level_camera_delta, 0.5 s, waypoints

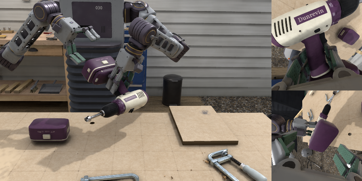R -179 202 944, 74 61 -29, -55 79 28, 112. L -64 323 884, -39 91 11, -67 -20 -71, 46. Camera 1324, 1 36 93, 100 -2 0

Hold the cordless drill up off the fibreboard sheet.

R502500500499500501500 L499493500498500503491
